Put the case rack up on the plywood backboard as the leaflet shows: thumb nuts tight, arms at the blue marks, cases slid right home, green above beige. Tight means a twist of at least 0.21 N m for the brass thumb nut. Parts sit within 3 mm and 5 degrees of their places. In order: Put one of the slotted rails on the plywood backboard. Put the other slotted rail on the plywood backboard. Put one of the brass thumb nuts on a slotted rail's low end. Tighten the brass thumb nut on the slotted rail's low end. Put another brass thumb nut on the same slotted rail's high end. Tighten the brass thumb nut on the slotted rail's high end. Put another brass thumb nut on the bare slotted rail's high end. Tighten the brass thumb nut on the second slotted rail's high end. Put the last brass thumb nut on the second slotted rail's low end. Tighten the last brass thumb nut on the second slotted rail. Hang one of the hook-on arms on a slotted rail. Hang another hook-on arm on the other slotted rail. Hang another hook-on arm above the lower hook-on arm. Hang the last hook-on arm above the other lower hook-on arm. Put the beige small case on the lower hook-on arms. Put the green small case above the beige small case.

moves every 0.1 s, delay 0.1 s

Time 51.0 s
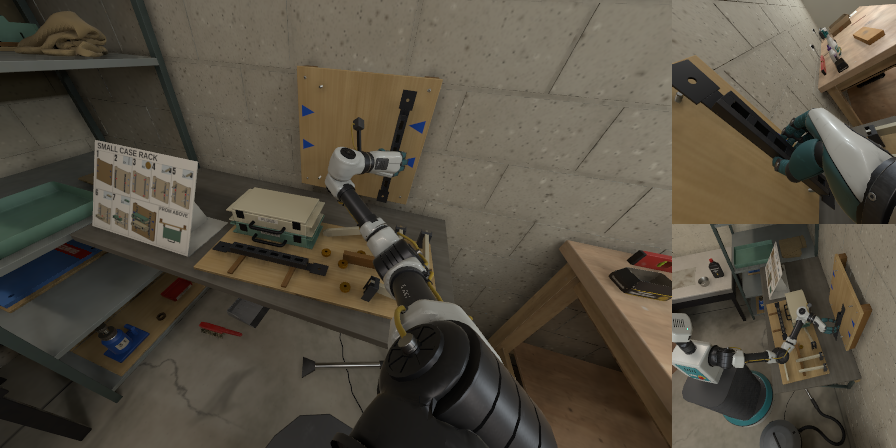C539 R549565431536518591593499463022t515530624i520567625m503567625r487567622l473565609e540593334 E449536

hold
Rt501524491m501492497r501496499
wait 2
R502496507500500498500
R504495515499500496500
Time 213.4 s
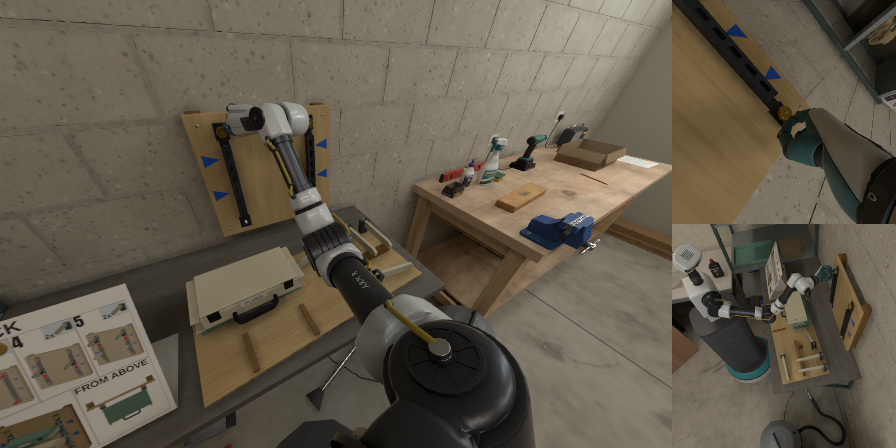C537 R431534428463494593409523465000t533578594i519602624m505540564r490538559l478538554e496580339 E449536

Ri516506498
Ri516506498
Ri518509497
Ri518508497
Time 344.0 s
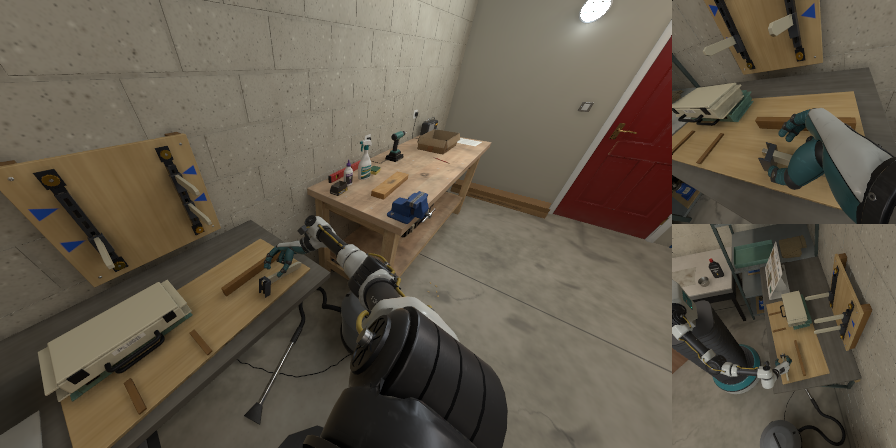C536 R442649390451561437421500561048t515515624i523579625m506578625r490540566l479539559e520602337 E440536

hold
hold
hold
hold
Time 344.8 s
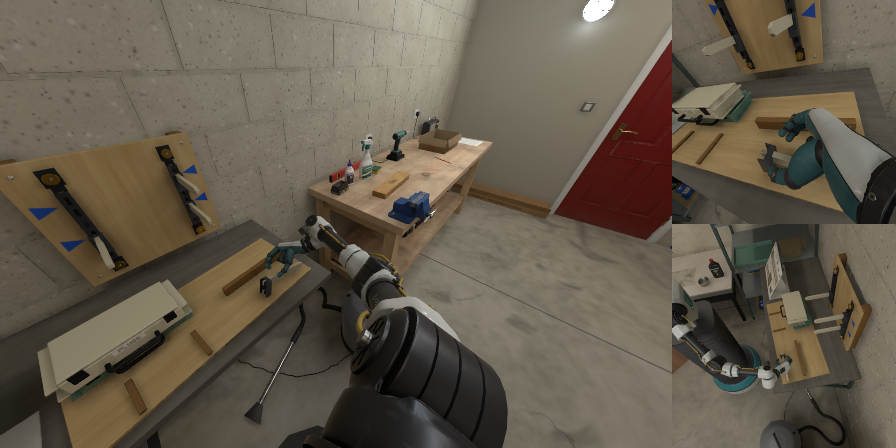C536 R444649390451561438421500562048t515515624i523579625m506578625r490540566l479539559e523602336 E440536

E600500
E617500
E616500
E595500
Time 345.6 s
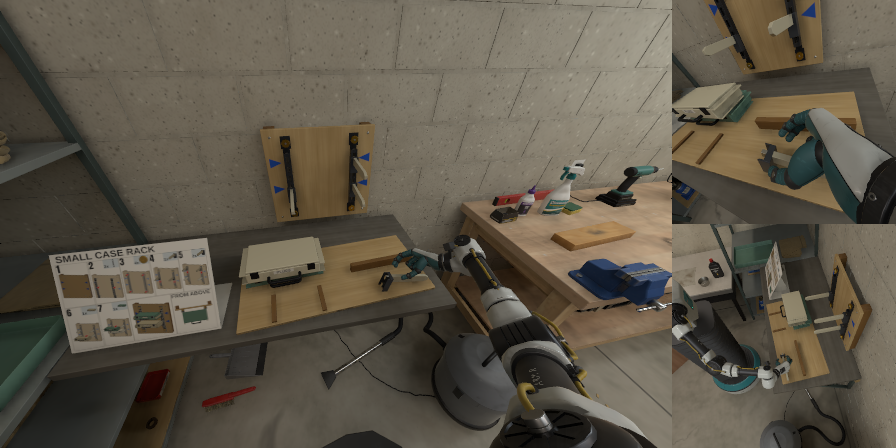C536 R557649389423561482477500597048t515515624i523579625m506578625r490540566l479539559e585602297 E479536

hold
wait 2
R491504497
R484509497500501499500
R482511496
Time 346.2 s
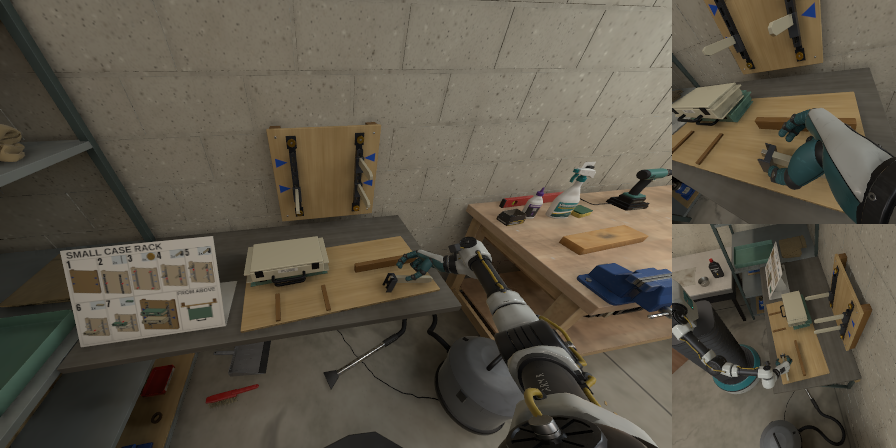C536 R559649388422561483478499598048t515515624i523579625m506578625r490540566l479539559e586602296 E480536

R485509497
R487508497
R489506497
R493503497
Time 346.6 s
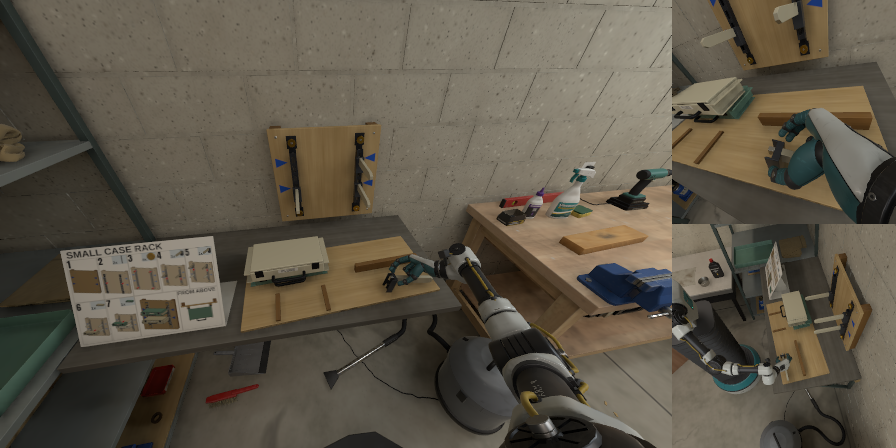C536 R553654387423561484479500598048t515515624i523579625m506578625r490540566l479539559e583606294 E480536

hold
R498500498500500500500
Rl500499501
hold
R497500498t500505500i500495500m500495500
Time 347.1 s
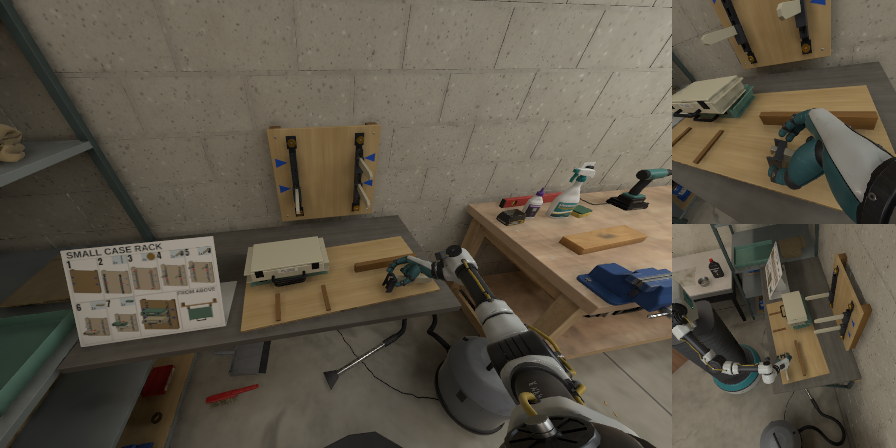C536 R551655387423562484479499598048t515515624i523579625m506578625r490540566l479539559e583607294 E480536

R496502497500499500500
R495503497i500495500m500495500
R496502497499499501500t499504500i500495500m500495500
Ri500495500m500495500
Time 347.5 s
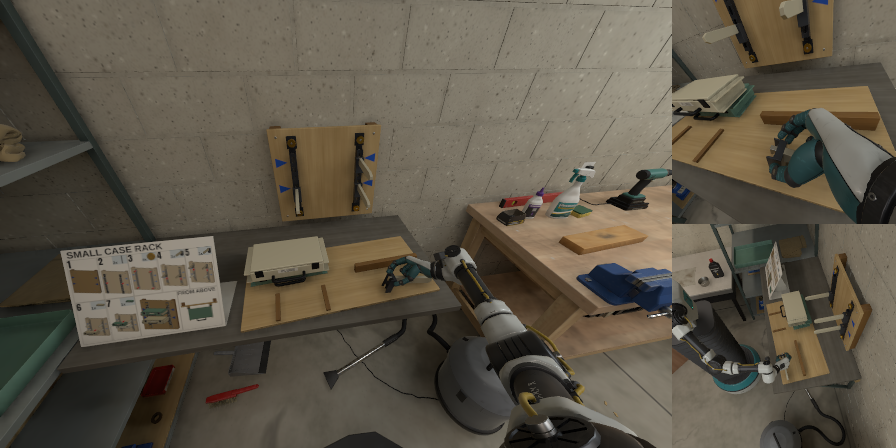C536 R550656387424563484478499598039t516520624i523574625m506573625r490540566l479538559e582607294 E480536

Rt500503500i500495500m500495500
Rt500504500i500497500m500499500
Rt501507499i500496499m500496499l500501500
Rt502522494i499489497m500489496r500500498l500501498
Rt504535487i498482494m499482492r500500497l500500497
Rt504539485i498480494m499481492l500500498
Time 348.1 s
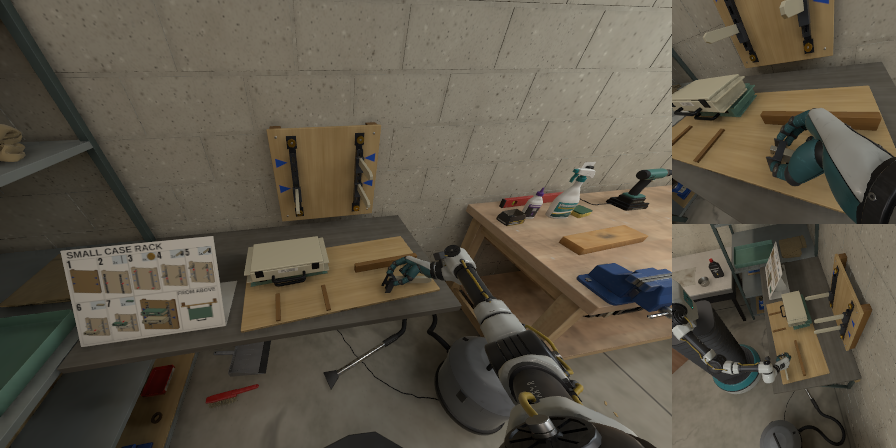C536 R550656387424562483478499597031t515523624i524569625m506569625r491540565l480539558e582607294 E480536

Rt504539484i498480493m499481492r499500497l500500498
Rr499500497l500500498
R499499498l500500498
R499487498i497480494r500500497l500500498
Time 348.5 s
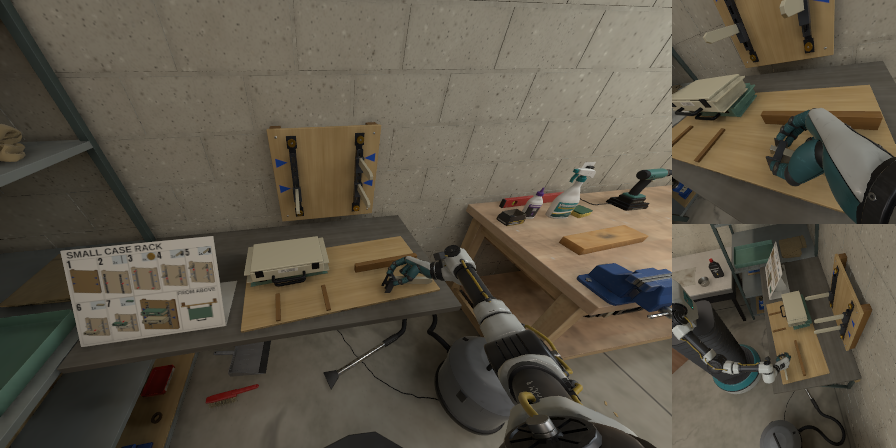C536 R550656387424562483478499597030t516523624i524568625m507568625r490540561l479540555e582607294 E480536

R500473498499501500500
R509458500496504497500r500501497l500501498
R520452500492508494500t503532488i497483495m499484493l500501498
R533452501487513490500t503530490i498485496m499485494r500501498
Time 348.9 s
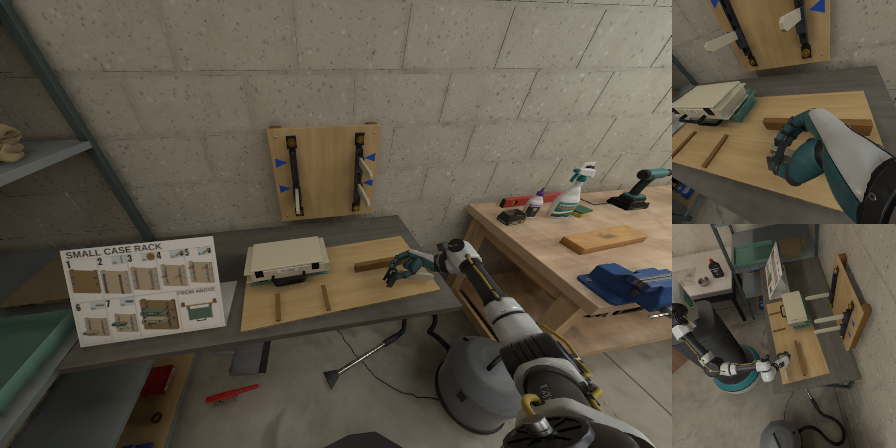C536 R553645387424563483481504598030t515524624i524568625m507569625r490540558l479540553e587605291 E480536

R539457500484516488500t504533487i498482494m499483493r500501498l500501498
R542461500484518487500t505537485i498480494m499481492
R541463499485520486500t505539484m499480492r500501499
R539463498486521486500r500502499
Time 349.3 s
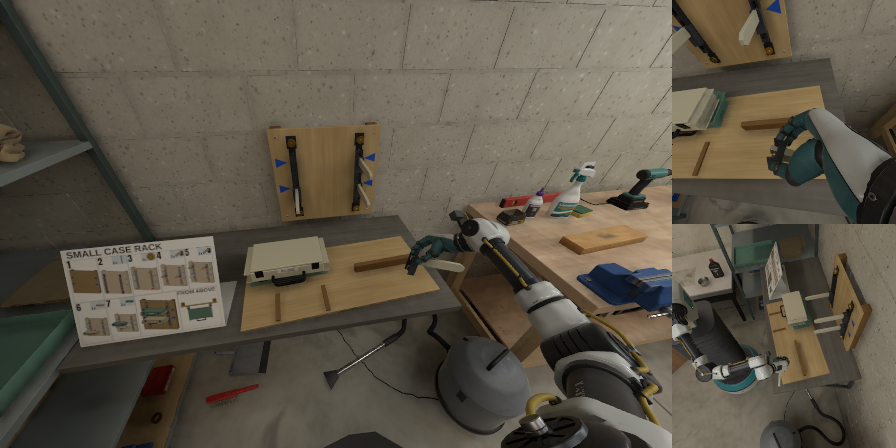C536 R569629387432572485506525597030t514524624i524568625m507569625r490541556l478542551e599593289 E480536

R539462497487522486500i497480493m499480491
R538463495489523486500
R537464493490524486500
R537464491492525486500
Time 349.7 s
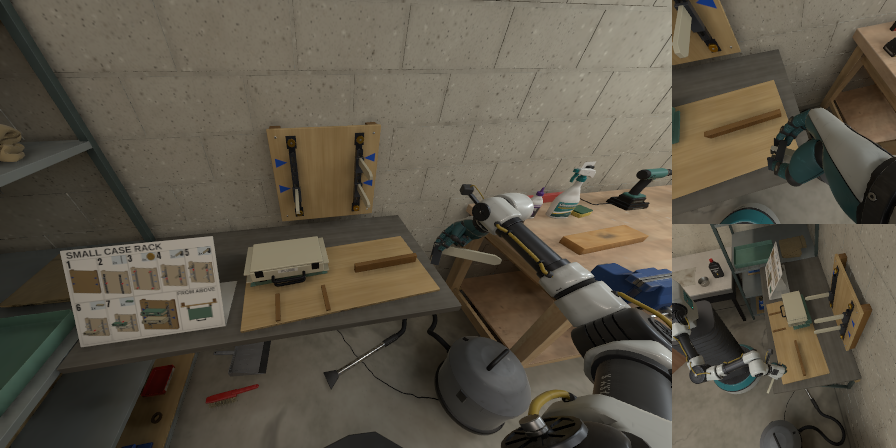C536 R585616387443582492541537584029t513524624i524568625m508569626r490543555l478542550e605582288 E480536

R537464490493525486500t508538484m497479491r499500500
R536465488494525487500
R535465487495525487500
R534466485497525487500
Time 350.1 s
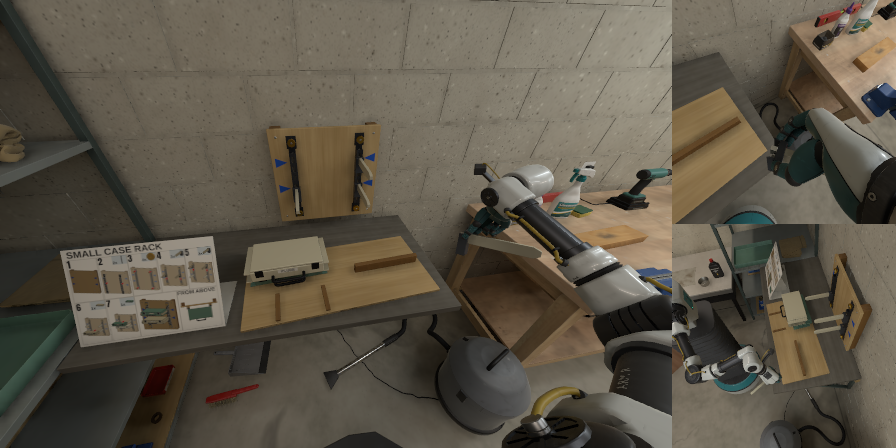C536 R601602384458591502573533560030t515524624i524568625m505568626r490543556l478542550e608574288 E480536

R534466484498526487500
R532469483500524488500
R528473484500522490500
R523478486500517492500
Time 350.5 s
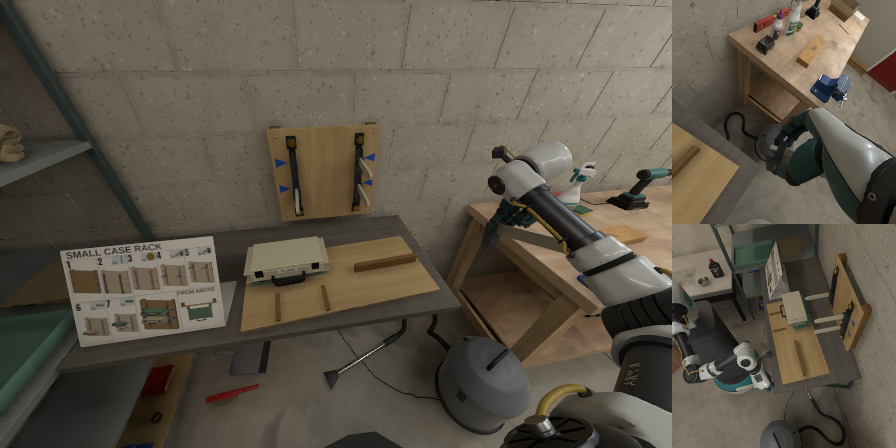C536 R615590379477596512593519531029t516524624i524568625m505568626r490543556l478542550e609570288 E480536

R515484490500513495500
R509491493500507496500t503538484i496479493m501483492
hold
hold
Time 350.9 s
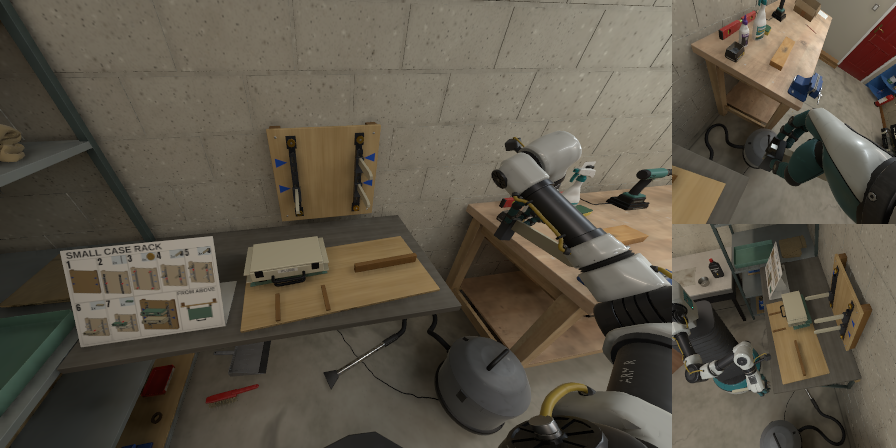C536 R622585376485598516598512516028t516525624i524569625m504567625r490543556l478542550e608570290 E480536

R498498498
hold
hold
hold
hold
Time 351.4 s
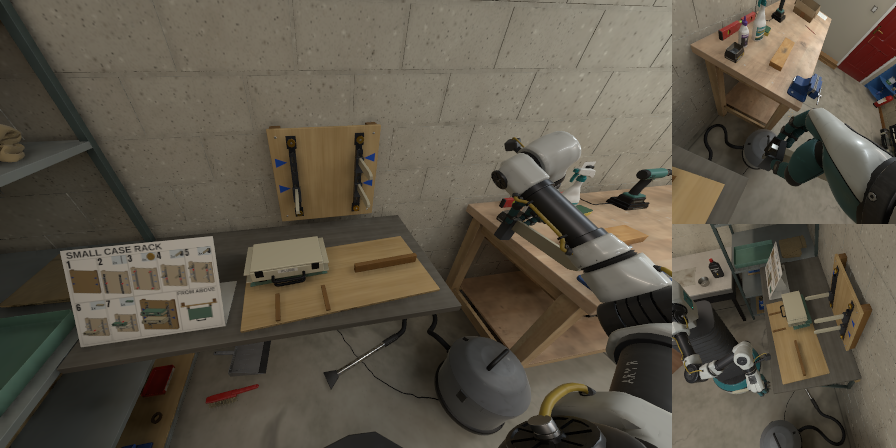C536 R622585376485598516598512516028t516525624i523569625m505567625r490543556l478542550e608570290 E480536

Rt503538484
hold
hold
B502501502
B506505508
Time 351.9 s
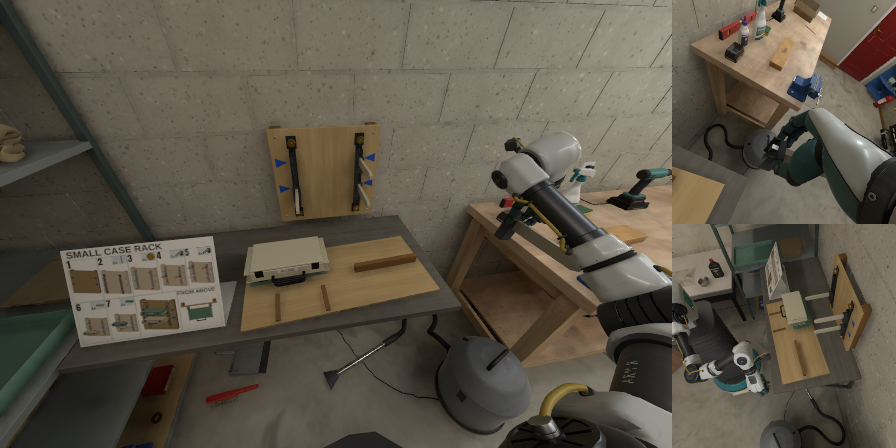C536 R622585376485598516598512516028t514525624i523569625m505567626r490543556l478542550e608570290 E480536

B514510518
R495498501t506537485m501481491 B521515527
B528520536
B534526544
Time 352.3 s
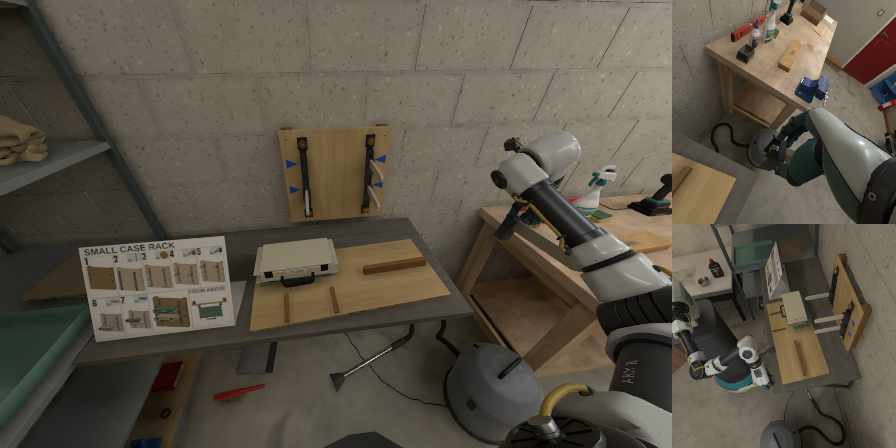C536 R621585376485598516598512516028t513525624i523569625m505568626r490543556l478542550e606570292 E480535

B539530550
B543533556
B546536561
B548538564
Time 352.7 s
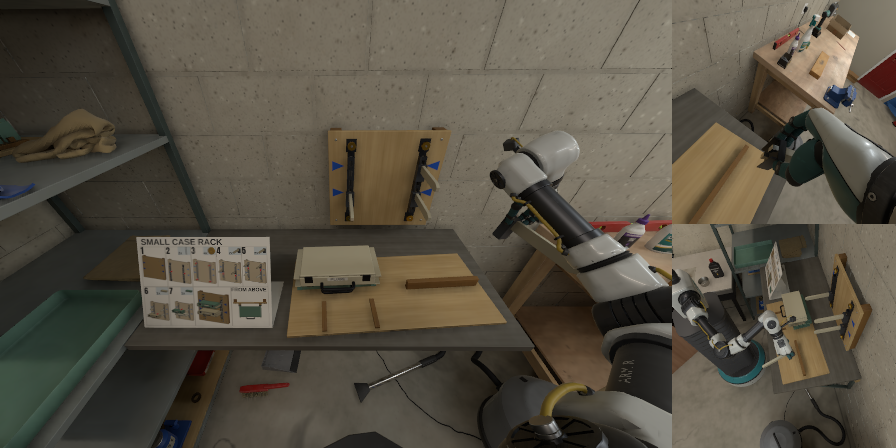C536 R621585376485598516598512516028t512525624i523569625m506568626r490543556l478542550e607571290 E480536

B549538565
B548537564
Rt508537485m499480490 B547537563
B544535559
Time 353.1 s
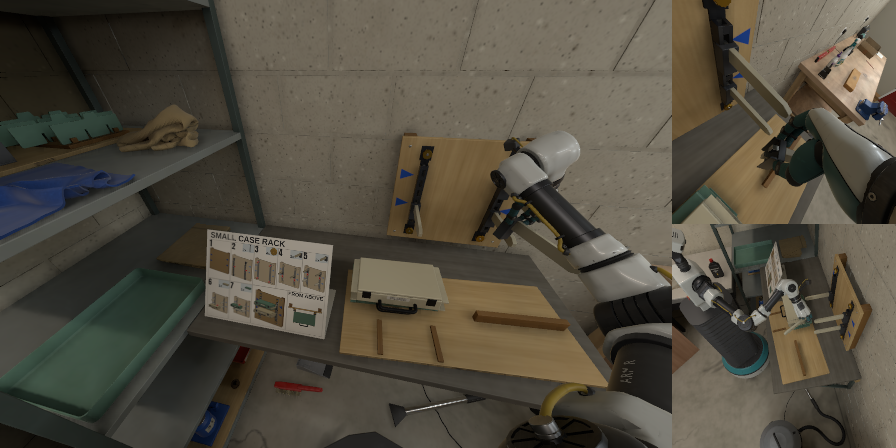C536 R621585375485598516598512516028t512525624i523569625m506568626r490543556l478542550e607571289 E480536

B541532554
B536528547
B531523540
B524518532
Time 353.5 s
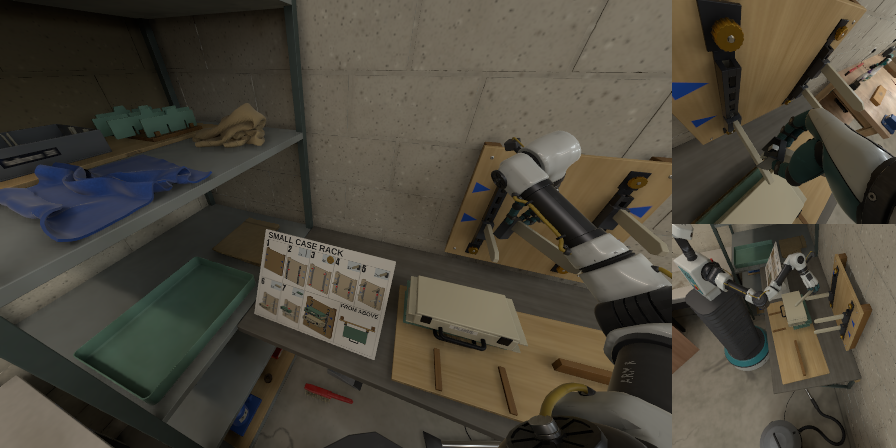C536 R622585375486598515598512516028t514525624i523569625m506568626r490543556l478542550e609570289 E480536

B518512523
B510507513
hold
hold
